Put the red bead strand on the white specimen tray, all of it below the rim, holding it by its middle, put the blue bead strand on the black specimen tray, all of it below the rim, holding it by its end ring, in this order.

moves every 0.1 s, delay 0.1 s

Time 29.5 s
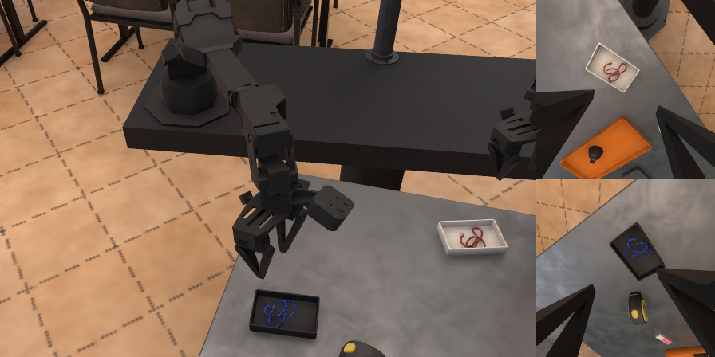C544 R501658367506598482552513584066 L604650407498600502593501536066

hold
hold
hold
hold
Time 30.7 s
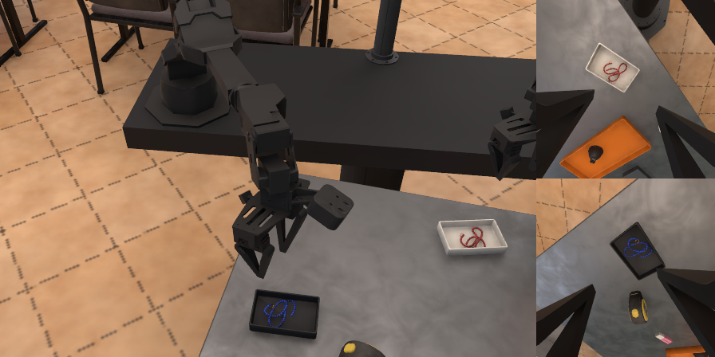C544 R501658367506598482552513584066 L604650407498600502593501536066

hold
hold
hold
hold
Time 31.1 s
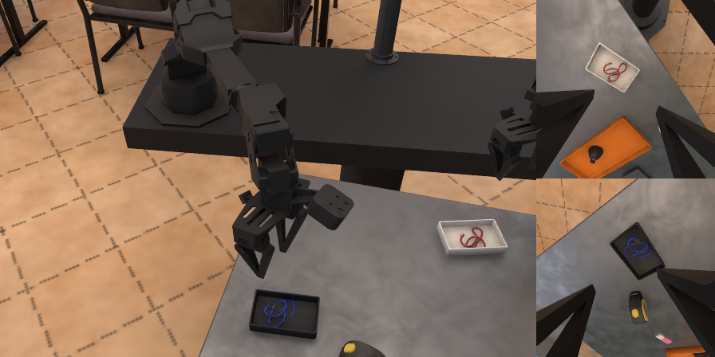C544 R501658367506598482552513584066 L604650407498600502593501536066

done
